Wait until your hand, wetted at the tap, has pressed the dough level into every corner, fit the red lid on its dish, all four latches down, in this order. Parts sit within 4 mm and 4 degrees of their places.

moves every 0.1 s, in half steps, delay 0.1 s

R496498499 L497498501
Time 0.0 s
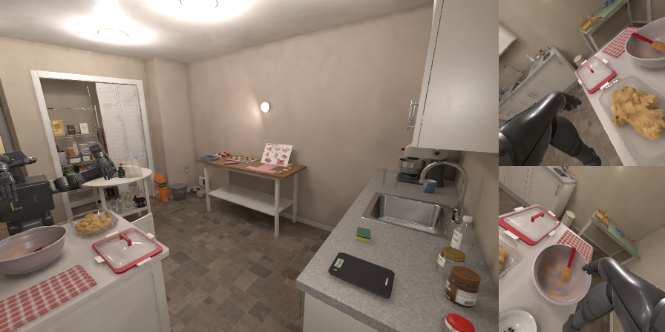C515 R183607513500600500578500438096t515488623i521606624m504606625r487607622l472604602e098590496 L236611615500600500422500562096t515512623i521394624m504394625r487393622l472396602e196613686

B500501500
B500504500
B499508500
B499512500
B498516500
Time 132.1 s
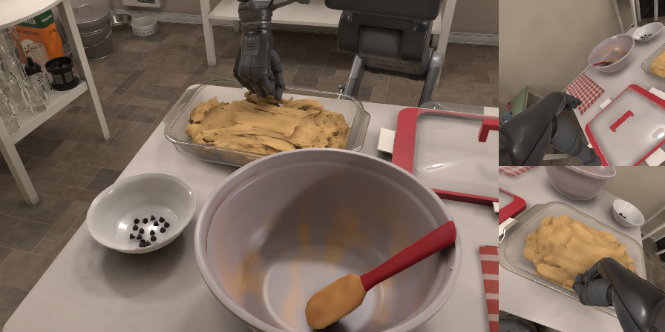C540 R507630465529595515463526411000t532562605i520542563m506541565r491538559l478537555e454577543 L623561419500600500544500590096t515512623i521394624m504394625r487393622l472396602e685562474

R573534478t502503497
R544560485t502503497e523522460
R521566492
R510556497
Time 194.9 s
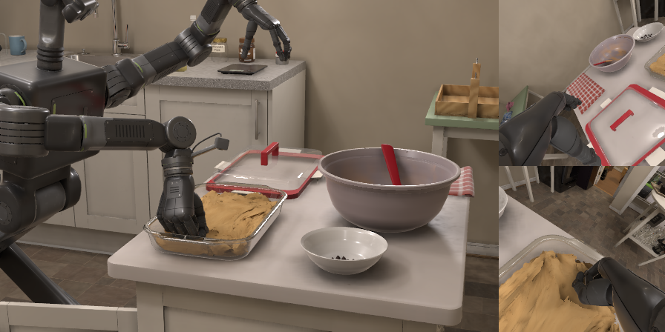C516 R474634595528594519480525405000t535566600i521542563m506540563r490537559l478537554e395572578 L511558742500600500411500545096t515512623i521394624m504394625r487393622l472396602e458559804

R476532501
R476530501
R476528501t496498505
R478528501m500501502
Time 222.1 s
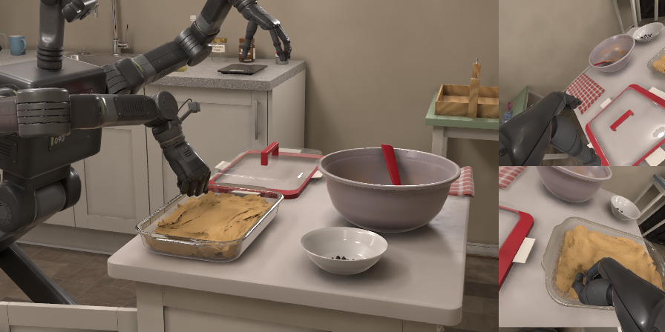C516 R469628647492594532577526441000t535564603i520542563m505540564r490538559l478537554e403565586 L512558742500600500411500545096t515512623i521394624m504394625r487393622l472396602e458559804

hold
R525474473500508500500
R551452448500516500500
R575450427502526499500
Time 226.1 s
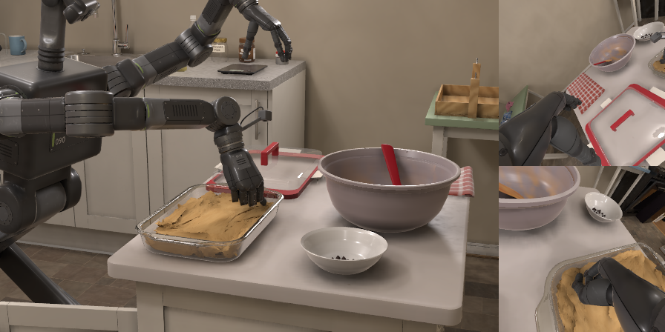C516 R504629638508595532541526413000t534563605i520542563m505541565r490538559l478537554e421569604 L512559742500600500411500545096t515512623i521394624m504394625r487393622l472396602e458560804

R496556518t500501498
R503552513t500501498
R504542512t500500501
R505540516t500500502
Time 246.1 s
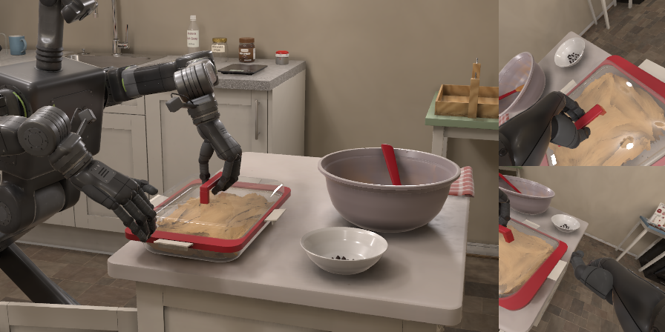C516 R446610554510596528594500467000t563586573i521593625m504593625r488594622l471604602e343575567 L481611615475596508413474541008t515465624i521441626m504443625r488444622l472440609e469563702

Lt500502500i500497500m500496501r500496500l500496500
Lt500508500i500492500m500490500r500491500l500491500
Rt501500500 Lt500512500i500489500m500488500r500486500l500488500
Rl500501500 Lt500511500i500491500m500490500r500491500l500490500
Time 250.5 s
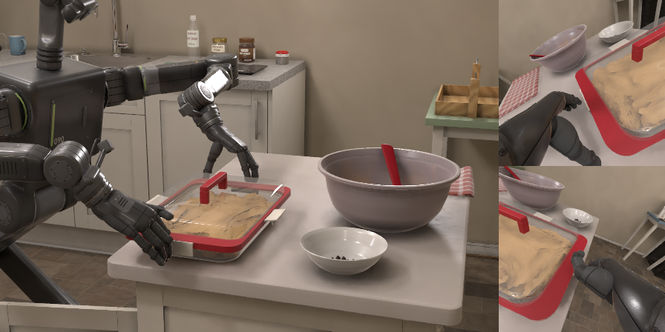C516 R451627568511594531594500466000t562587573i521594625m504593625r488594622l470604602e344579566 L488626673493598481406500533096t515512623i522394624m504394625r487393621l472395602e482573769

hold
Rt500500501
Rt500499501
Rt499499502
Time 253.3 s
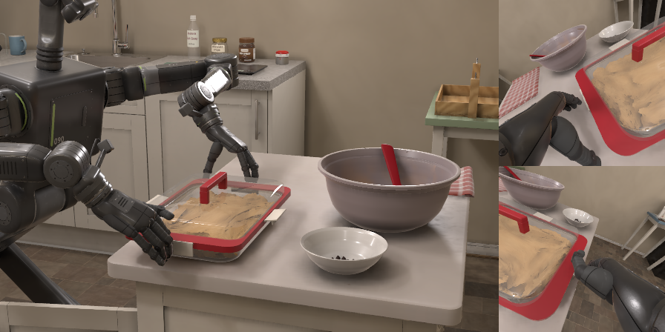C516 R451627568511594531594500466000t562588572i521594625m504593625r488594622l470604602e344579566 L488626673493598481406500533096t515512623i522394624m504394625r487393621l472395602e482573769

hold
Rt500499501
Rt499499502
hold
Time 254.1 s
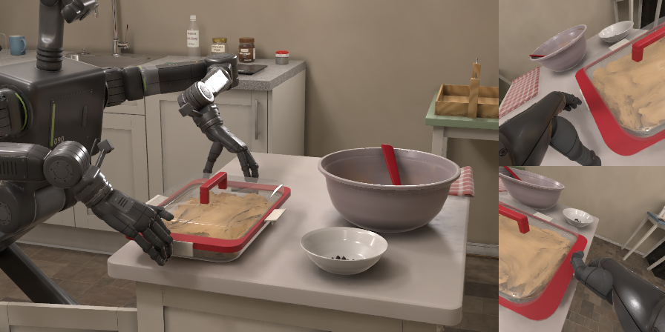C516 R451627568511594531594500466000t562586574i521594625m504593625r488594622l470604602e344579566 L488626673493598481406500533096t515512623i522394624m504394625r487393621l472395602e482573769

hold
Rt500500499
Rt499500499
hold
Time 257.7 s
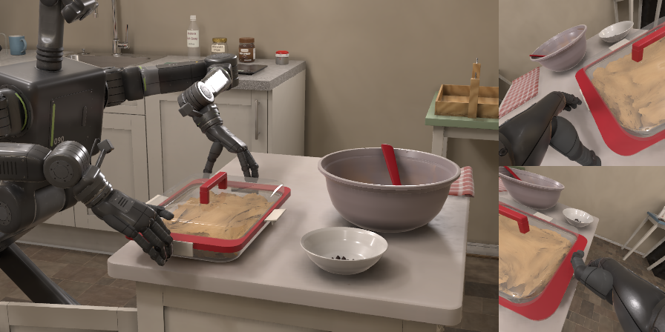C516 R451627568511594531594500466000t563587573i521594625m504593625r488594622l470604602e344579566 L488626673493598481406500533096t515512623i522394624m504394625r487393621l472395602e482573769

hold
hold
hold
hold
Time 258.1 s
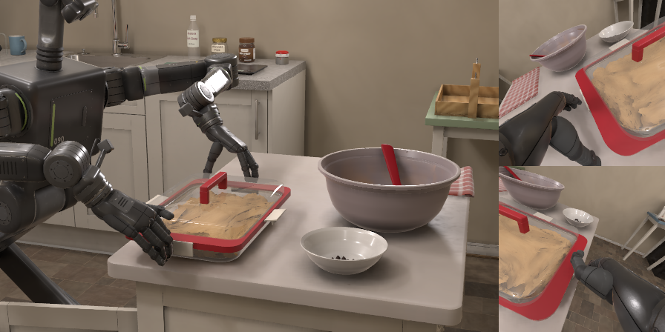C516 R451627568511594531594500466000t563587573i521594625m504593625r488594622l470604602e344579566 L488626673493598481406500533096t515512623i522394624m504394625r487393621l472395602e482573769

hold
Rt499500499
hold
hold
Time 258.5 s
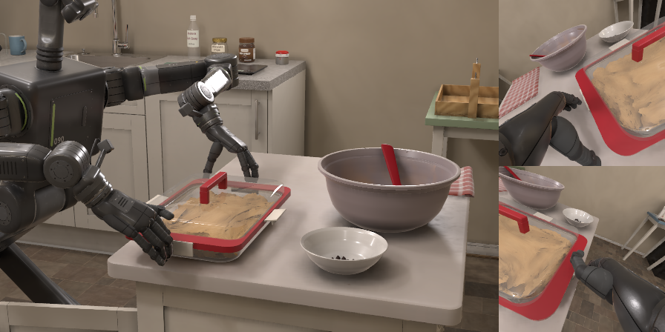C516 R451627568511594531594500466000t563587573i521594625m504593625r488594622l470604602e344579566 L488626673493598481406500533096t515512623i522394624m504394625r487393621l472395602e482573769

Rt501500500
hold
hold
Rt500500501
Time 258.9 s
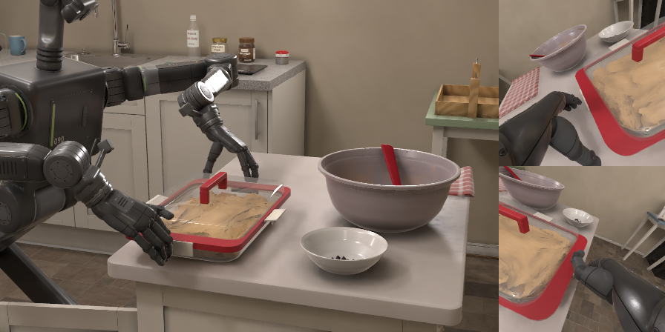C516 R451627568511594531594500466000t563587572i521594625m504593625r488594622l470604602e344579566 L488626673493598481406500533096t515512623i522394624m504394625r487393621l472395602e482573769

hold
hold
hold
hold
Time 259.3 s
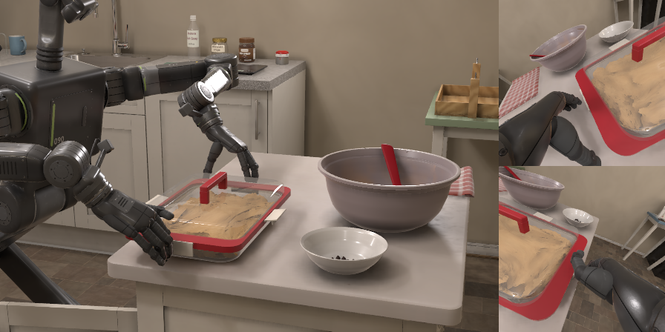C516 R451627568511594531594500466000t563587573i521594625m504593625r488594622l470604602e344579566 L488626673493598481406500533096t515512623i522394624m504394625r487393621l472395602e482573769

hold
hold
Rt500500499
R500476503t499500499 L498480501
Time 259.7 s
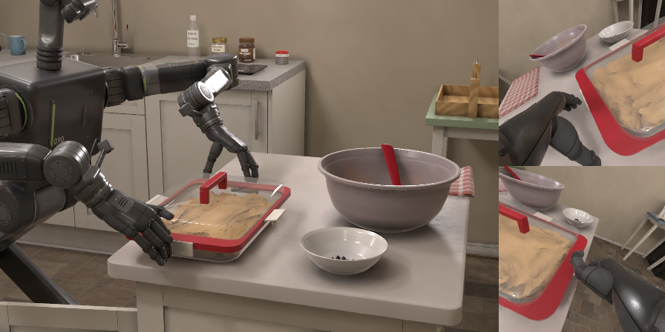C516 R451627568511594531594500466000t563587573i521594625m504593625r488594622l470604602e344579566 L488626673493598481406500533096t515512623i522394624m504394625r487393621l472395602e482573769

R501436504 L497440502
R514406515496500501500t501500500 L485412494500504497500e495452491
R537408535492502503500t501500500 L457414477503510490500
R564434557490502507500 L431442457506518485500
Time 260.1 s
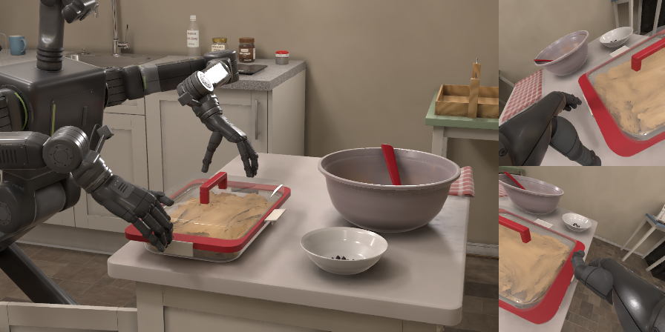C516 R452618569511594531594500466000t562587572i521594625m504593625r488594622l470604602e345577566 L488617673494598481406501534096t515512623i522394624m504394625r487393621l472395602e481569769

R584462569487504510500e600462506 L414474445507522482500
R591484576486504511500t499500501e611464513 L406496441507524480500
R593490578485506509500e615466522 L402506442506524478500
R591494579486506508500e618466532 L401508440507524477500
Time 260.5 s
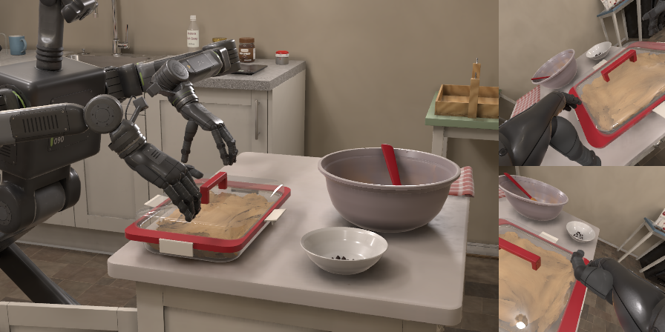C516 R466609580506597523593503464000t563587573i521594625m504593625r488594622l470604602e363570567 L473611663503599485412509546096t515512623i522394624m504394625r487393621l472395602e482561755

R591492579485504507500 L401506440509524478500
R591494579485504509500 L401508440509526478500e472476372
R591496579485504509500 L402508442507524480500e466482377
R593496578485504509500t500500499 L404510440507524480500e453480377
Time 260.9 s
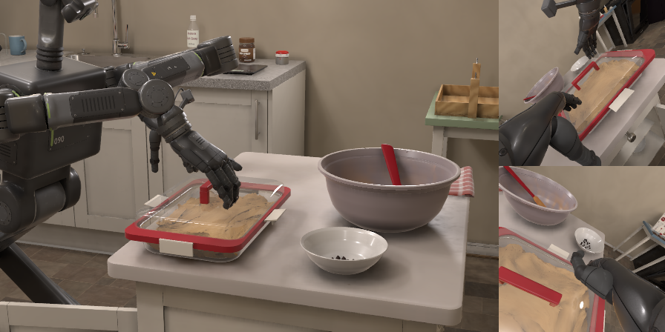C516 R484609594500599514592505461000t563587573i521594625m504593625r488594622l470604602e385564575 L455612651516598489423519561096t515512623i522394624m504394625r487393621l472395602e480557731

R591502579486504508500 L405518442507524480500
R578518569488504507500t499500499 L418534452507522482500e453516397
R551548547490504503500 L447556470503514488500e479562427
R527566525t501500501 L473568485e500590457
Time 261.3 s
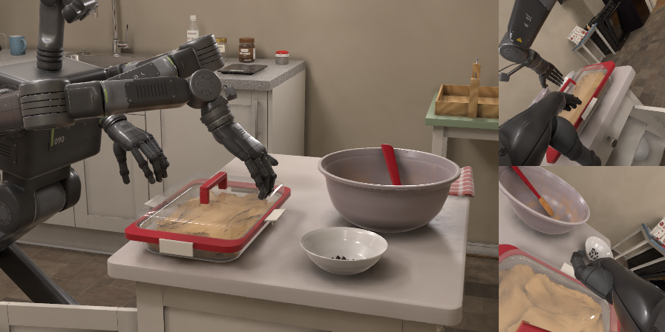C516 R501610608494600505590507458000t562587572i521594625m504593625r488594622l470604602e407561590 L437616640527596490436526573096t515512623i522394624m504394625r487393621l472395602e470555708

R510564510 L491564495e510594480
R501552504t501500501 L497552500e512582496
R497546502500500500500 L500546503e511576501
R492540503m500500501 L504538502e510564507
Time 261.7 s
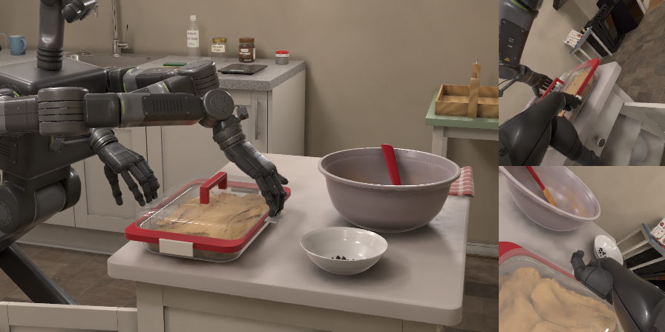C516 R505621611494600502590506457000t563587573i521593625m504593625r488594622l470604602e411566593 L434628638529595490439527575096t515512623i522394624m504394625r487393621l472395602e470571701

R489526506t500500501 L510522500e513548513
R483508508m499498502r499498499 L515506496e509526515
R480500507t500500499m500498501 L516498495
R480498507m500497500r499496499 L513498497
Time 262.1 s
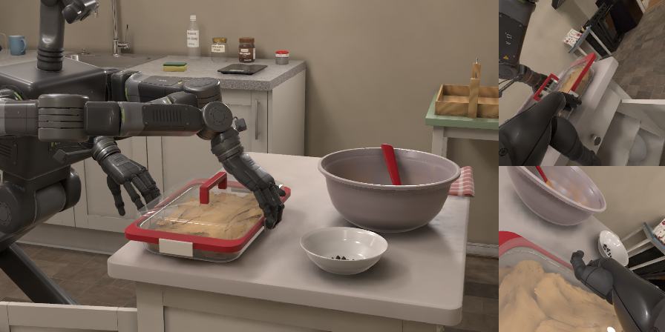C516 R504627612494600503590507457000t563587574i521594625m504595626r488595621l471604602e411568592 L436634637529595490439527575096t515512623i522394624m504394625r488394622l472395602e472581703

R486500505i500498500m500494499r500492500
R497496502t500500499i500495501m500491499r500487501 L495496504r499497499
R512490499t499501499i500491501m500488499r500485502 L482490509r498496499
R518488497i499489502m500486499 L476488511r498495499e497514492
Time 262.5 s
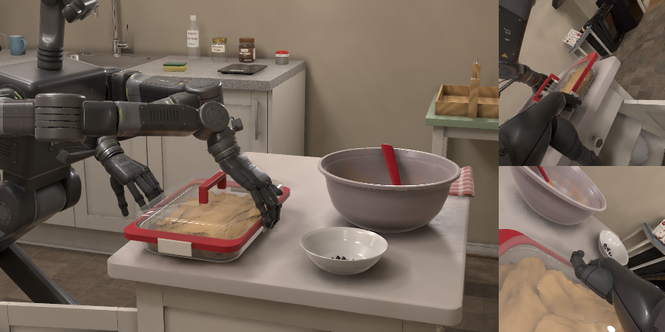C516 R503627612494600503590506457000t563587573i521596625m504597625r487598620l470604602e410568591 L437634637530595490439527575096t515512623i522394624m504394625r489396622l472395602e472581704

R512488499t501501499i499491501m500487498r501487502 L480490507r499498500e499516496
Ri500501500m500493499r501492501 Lr500501500
Ri501507499m500500501r501498501
Rt500499500i501511498m500507501r501504499
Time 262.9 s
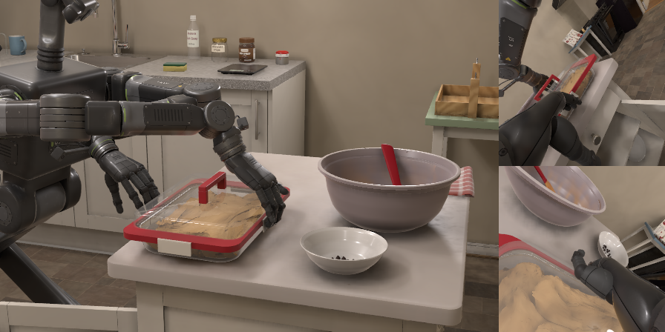C516 R505626611493600503590507457000t563588571i520586626m504586624r487588623l470604602e412568593 L434632638529595490439527574096t515512623i522394624m504394625r487392621l472395602e472583702

Rt499499502i500505499m500512501r501510498 L498498504
Rt499499503i500501500m500513500r501510497
Rt499499503m500503500r500507498l500499501
Rt499499502m500497500r499500500
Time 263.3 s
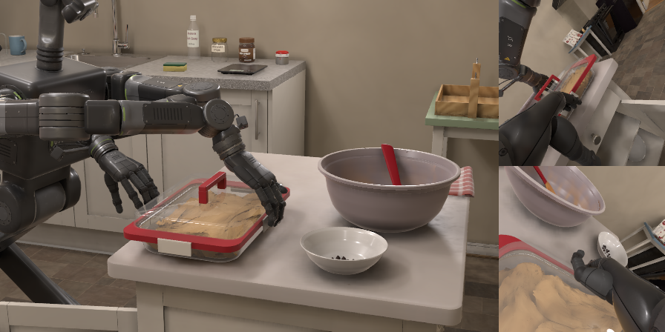C516 R505626611494600503590507457000t563587573i521595625m504598626r489596621l470604602e412568593 L434632638529595490439527574096t515513623i522394624m504394625r487394621l472395602e472583702

Ri500499500m500494500r499496501l501500500
Rl500501500
Rt501500499
Rt501501498
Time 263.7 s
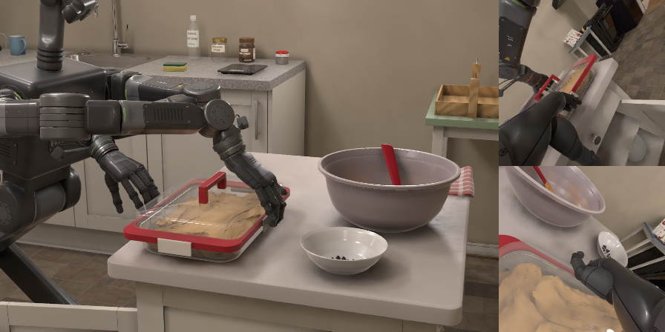C516 R505626611494600503590507457000t562586575i521593625m504594626r488595621l471604602e412568593 L434632638529595490439527574096t515513623i522394624m504394625r487394621l472395602e472583703

hold
Rt500501498
Rl500502499
hold
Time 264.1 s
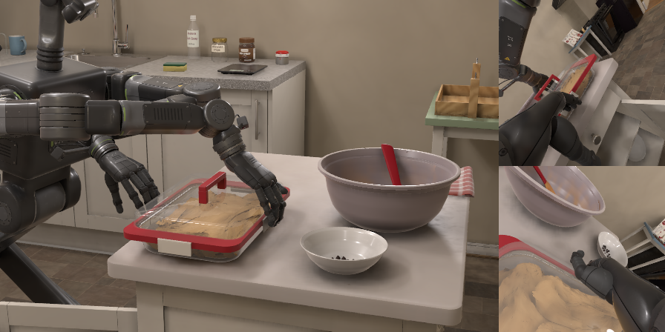C516 R505626611494600503590507457000t563587573i521593625m504594626r488594621l471602603e412568593 L434632638529595490439527574096t515513623i522394624m504394625r487394621l472395602e472583703

hold
Rt501500501
Rt500499501
Rt500499501
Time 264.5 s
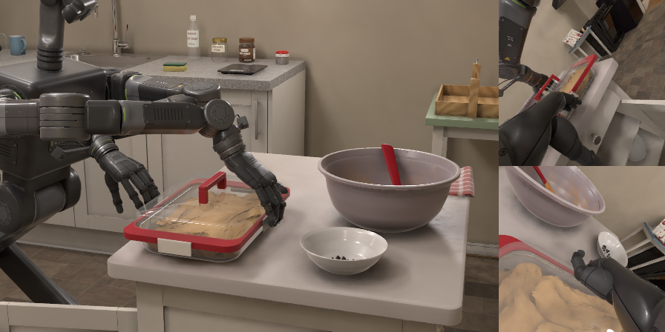C516 R505626611494600503590507457000t563587572i521593625m504594626r488594621l471604602e412568593 L434632638529595490439527574096t515513623i522394624m504394625r487394621l472395602e472583703

Rt499499501
hold
hold
Rt501500500
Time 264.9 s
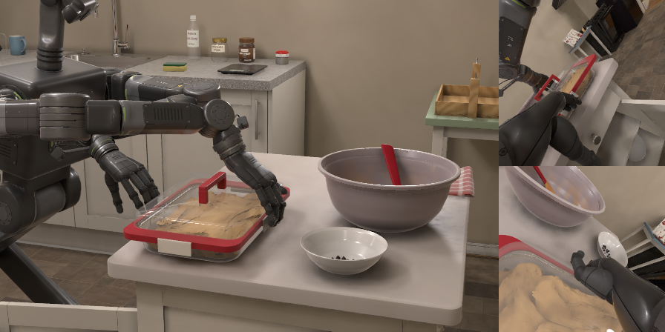C516 R505626611494600503590507457000t562586574i521593625m504594626r488594621l471604602e412568593 L434632638529595490439527574096t515513623i522394624m504394625r487394621l472395602e472583702

hold
Rt500501499
hold
hold
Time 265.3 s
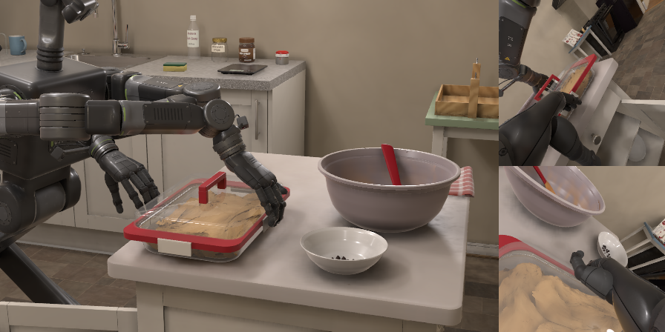C516 R505626611494600503590507457000t563586574i521593625m504594626r488594621l471604602e412568593 L434632638529595490439527574096t515513623i522394624m504394625r487394621l472395602e472583702

Rt500500499
Rt501500499
hold
hold
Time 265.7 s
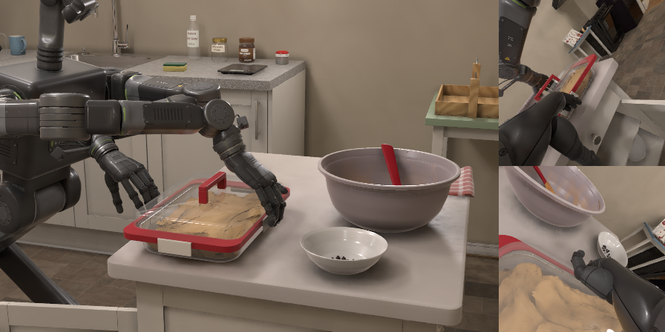C516 R505626611494600503590507457000t563587572i521593625m504594626r488594621l470604602e412568593 L434632638529595490439527574096t515513623i522394624m504394625r487394621l472395602e472583702

Rt500500501
hold
hold
hold
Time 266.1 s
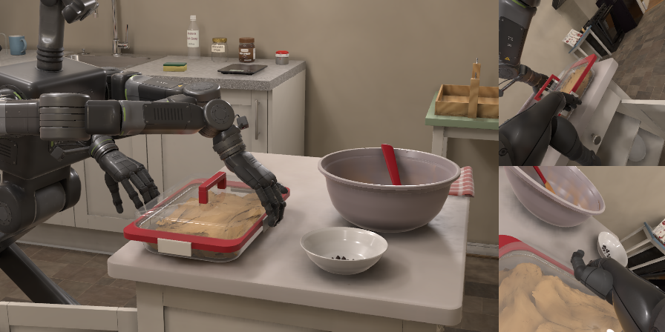C516 R505626611494600503590507457000t563587573i521593625m504594626r488594621l471604602e412568593 L434632638529595490439527574096t515513623i522394624m504394625r487394621l472395602e472583702

hold
hold
hold
hold
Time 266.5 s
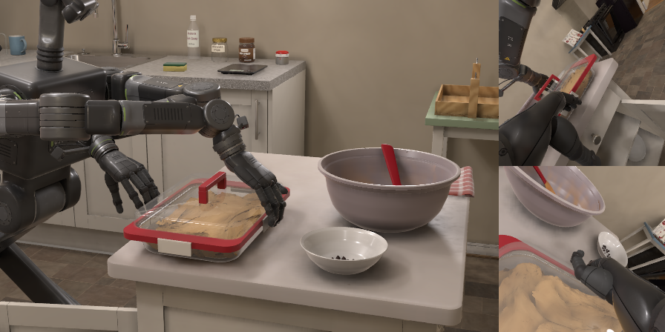C516 R505626611494600503590507457000t563587573i521593625m504594626r488594621l471604602e412568593 L434632638529595490439527574096t515513623i522394624m504394625r487394621l472395602e472583703

hold
Rt499500499
hold
Rt500500499
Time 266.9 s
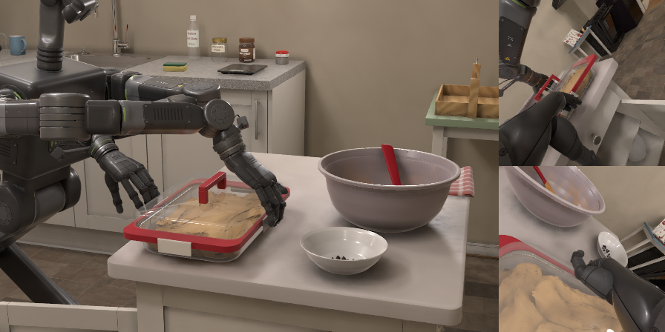C516 R505626611494600503590507457000t563587573i521593625m504594626r488594621l471604602e412568593 L434632638529595490439527574096t515513623i522394624m504394625r487394621l472395602e472583703

Rt501500500
hold
hold
Rt500500501
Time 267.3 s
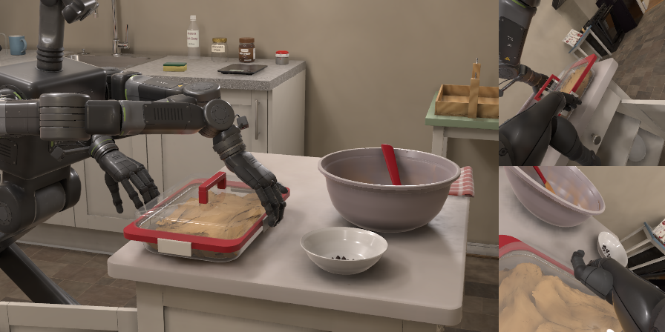C516 R505626611494600503590507457000t563587572i521593625m504594626r488594621l470604602e412568593 L434632638529595490439527574096t515513623i522394624m504394625r487394621l472395602e472583703

hold
hold
hold
hold
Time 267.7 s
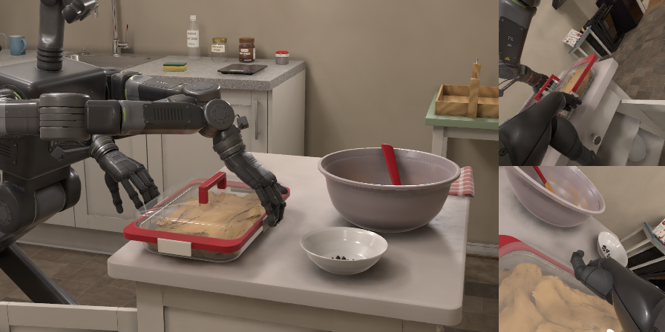C516 R505626611494600503590507457000t563587573i521593625m504594626r488594621l471604602e412568593 L434632638529595490439527574096t515513623i522394624m504394625r487394621l472395602e472583702

hold
Rt500500499
Rt499500499
hold
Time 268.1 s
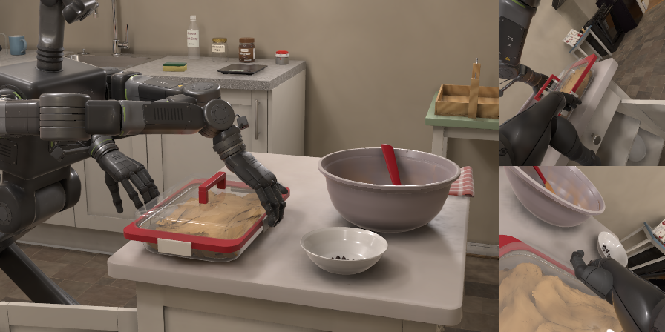C516 R505626611494600503590507457000t563587573i521593625m504594626r488594621l471604602e412568593 L434632638529595490439527574096t515513623i522394624m504394625r487394621l472395602e472583703

hold
Rt501500500
R498476501 L500482503e504502505
R498432501 L501450504e506486508
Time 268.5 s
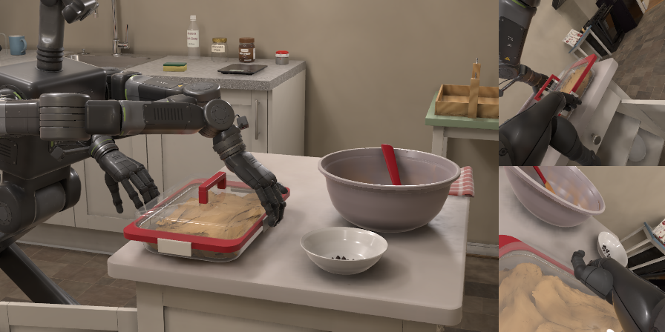C516 R505626611494600503590507457000t562587572i521593625m504594626r488594621l471604602e412568593 L434632638529595490439527574096t515513623i522394624m504394625r487394621l472395602e472583703

R495390496 L505422514500496503500e508448514
R483374488499498498500t499500501 L515412526501492504500e514412527
R464392470 L523422540500488507500e516400543
R441420447499496498500 L532432551500484510500e515402559
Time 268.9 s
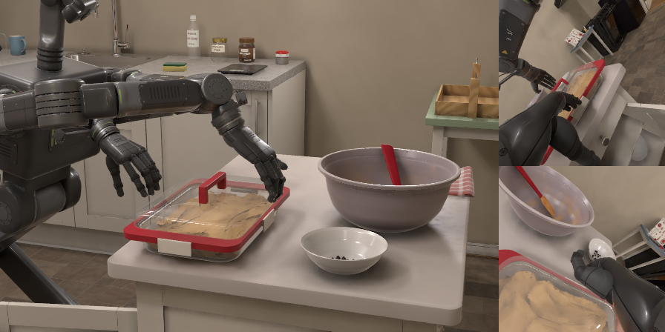C516 R504609610494600502590507457000t563587572i521593625m504594626r488594621l471604602e410560593 L435620640528596491437526573096t515513623i522394624m504394625r487394621l472395602e473575705

R425446426500496497500 L538436559500480513500e513406573
R414464418500494497500 L542442564501476514500e513410586
R410472413t501500499 L542446568501476514500
R410476416499496498500t500500499 L544450570503476513500e509438597
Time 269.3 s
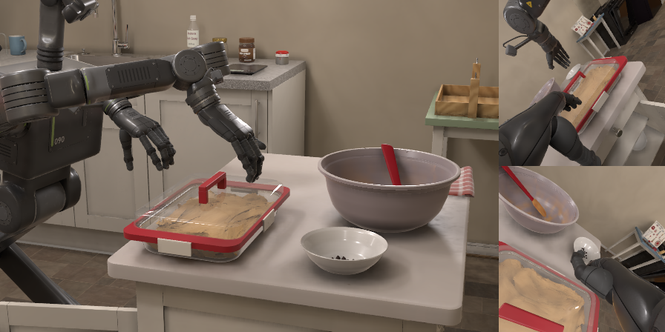C516 R491597597496600502591505459000t563587573i521593625m504594626r488594621l471604602e395556582 L442608651521597494426520565096t515513623i522394624m504394625r487394621l472395602e476556718

R411478414499496498500 L546450573504476515500e507456598
R411476414498494497500t499500500 L547448570501476514500e503466596
R410476413499494498500 L543452573502476516500
R411472414500494497500t501500500 L547450570503476513500
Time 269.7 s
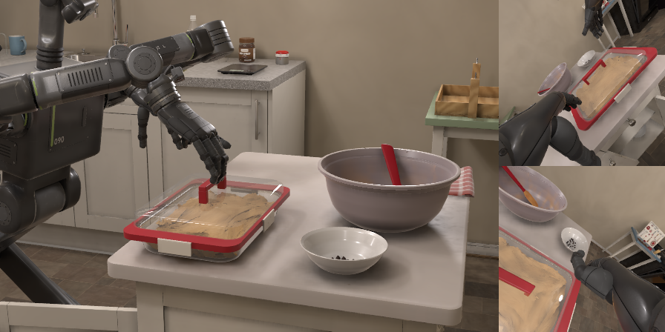C516 R474593580498600501593503462000t562587572i521593625m504594626r488594621l471604602e376558573 L451599664512599497415512552096t515513623i522394624m504394625r487394621l472395602e477548736

R411478417499494498500 L546450573503476513500e490480596
R413478416499496498500 L547450570501478514500e480476596
R426478431499496498500t500500501 L538458559501480512500
R457484460 L521474537500488507500
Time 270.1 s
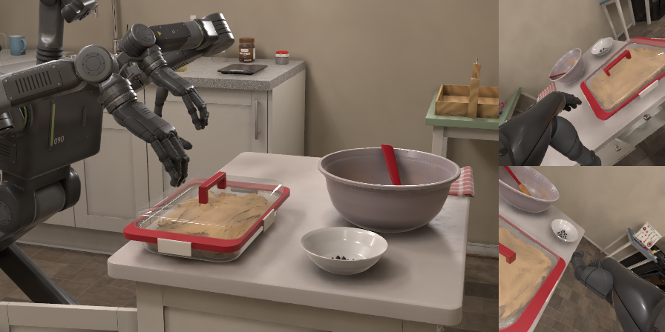C516 R457589564499600500594501466000t563587572i521593625m504594626r488594621l471604602e359562568 L459590677503600500408503538096t515513623i522394624m504394625r487394621l472395602e476544755

hold
hold
hold
Rt500500499
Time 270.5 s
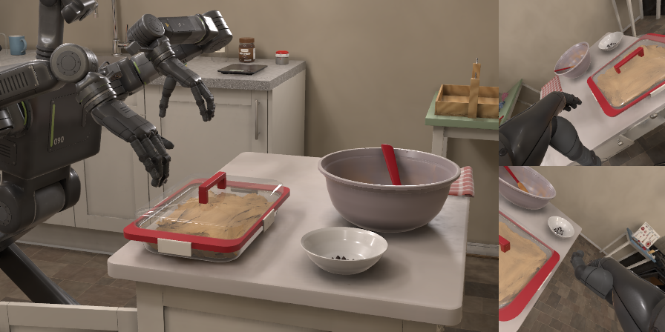C516 R452587558500600500594500467000t563587573i521593625m504594626r488594621l471604602e354563568 L462587682500600500406500533096t515513623i522394624m504394625r487394621l472395602e475544760

R497496502
hold
Rt499500499
hold
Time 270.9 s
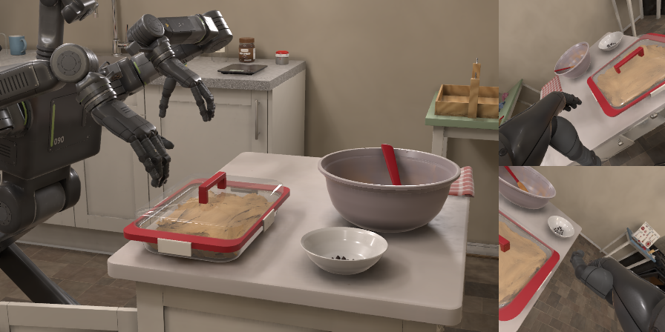C516 R451587558500600500594500467000t563587573i521593625m504594626r488594621l471604602e354563568 L462587682500600500406500533096t515513623i522394624m504394625r487394621l472395602e475544760

Rt501500500
Rt501500500
hold
Rt500500501
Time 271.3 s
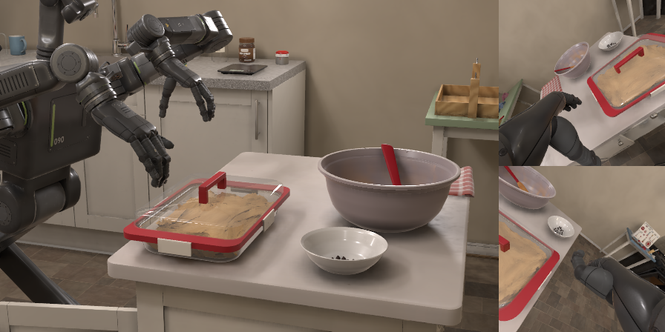C516 R452588558500600500594500466000t563587572i521593625m504594626r488594621l470604602e354563568 L462587682500600500406500533096t515513623i522394624m504394625r487394621l472395602e475544760

hold
hold
hold
hold
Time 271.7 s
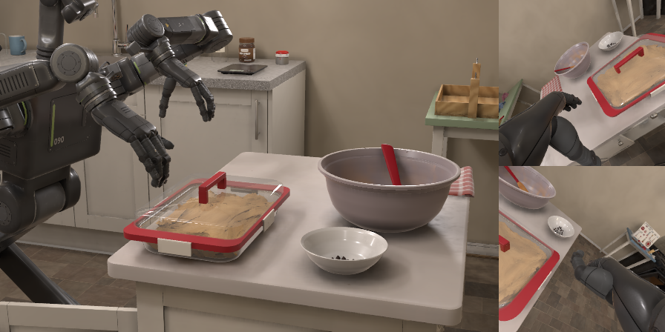C516 R452588558500600500594500466000t563587573i521593625m504594626r488594621l471604602e354563568 L462587682500600500406500533096t515513623i522394624m504394625r487394621l472395602e475544760

hold
Rt500500499
hold
Rt499500499
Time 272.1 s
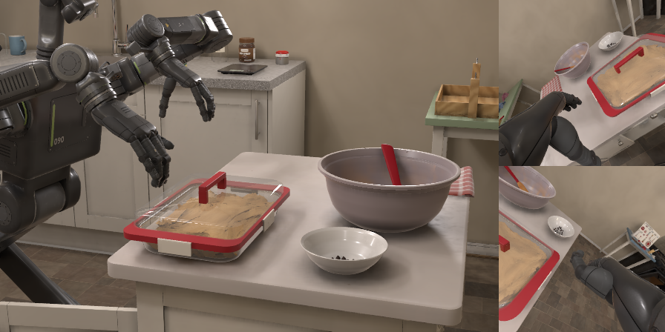C516 R452588558500600500594500467000t563587573i521593625m504594626r488594621l471604602e354563568 L462587682500600500406500533096t515513623i522394624m504394625r487394621l472395602e475544760

hold
hold
Rt501500500
hold
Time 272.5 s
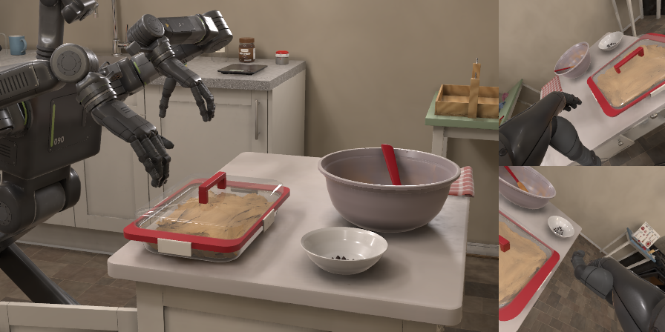C516 R452587558500600500594500467000t562587572i521593625m504594626r488594621l471604602e354563568 L462587682500600500406500533096t515513623i522394624m504394625r487394621l472395602e475544760

hold
Rt500500501
hold
hold
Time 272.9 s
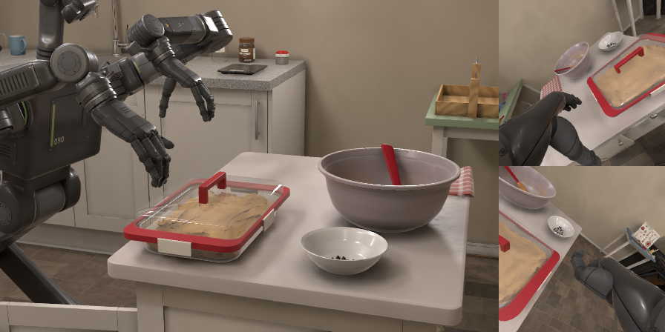C516 R452588558500600500594500467000t564587572i521593625m504594626r488594621l471604602e354563568 L462587682500600500406500533096t515513623i522394624m504394625r487394621l472395602e475544760

hold
hold
hold
Rt500500499
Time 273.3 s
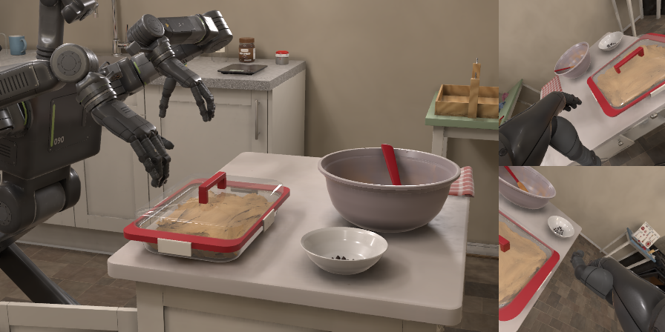C516 R452588558500600500594500467000t563587573i521593625m504594626r488594621l471604602e354563568 L462587682500600500406500533096t515513623i522394624m504394625r487394621l472395602e475544760

hold
Rt499500499
hold
hold
